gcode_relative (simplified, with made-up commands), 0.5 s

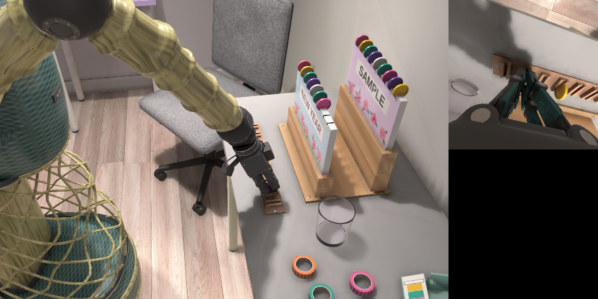R 774 -170 44, 39 7 -92, -17 99 0, 5. Camera 702 -959 874, -4 74 -67, 100 4 -2

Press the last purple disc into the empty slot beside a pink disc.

G91 G1 X0.6 Y0.4 Z18.9 A0.0 B0.0 C0.0 S0.0
